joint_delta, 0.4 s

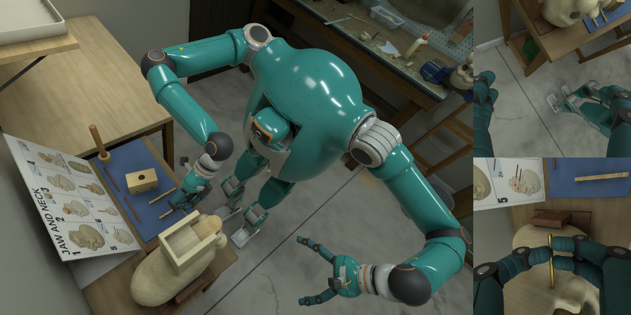R joints 92 32 -76 107 -122 87 95, 475 22 940, 46 3 -89, -89 0 -46, 0, tips 0 -10 131, 12 7 132, -12 7 131. L joints -12 68 32 123 -76 81 -99, 317 361 966, 26 -53 -80, -54 -77 33, 126, tips 0 75 145, 12 -74 147, -12 -74 147. Torso joints 474. Base. Camera 639 260 1620, -49 -34 -80, -75 63 20

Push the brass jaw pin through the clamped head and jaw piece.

Rt500504497i500496497m500497498 B500500500
